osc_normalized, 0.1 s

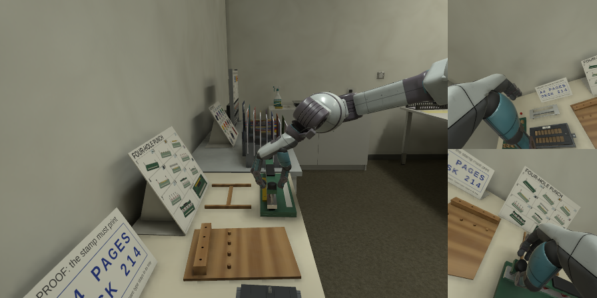R 655 -316 120, 0 -1 -100, 94 -34 0, 37, tips 21 29 153, 34 86 154, 9 87 155. L 726 150 588, 0 0 -100, -99 -12 0, 119, tips 22 14 152, 30 -130 154, 6 -130 154. Camera 867 541 479, -7 -96 -26, -100 8 -4

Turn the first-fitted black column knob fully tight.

[0.002, -0.002, 0.000, -0.011, -0.004, 0.270, 0.38, 0.000, 0.000, 0.000, 0.000, 0.000, 0.000, 0.000, 0.000, 0.000, -0.001, 0.003, 0.000, 0.000, 0.000, 0.001, -1.00, 0.000, 0.000, 0.000, 0.000, 0.000, 0.000, 0.000, 0.000, 0.000]
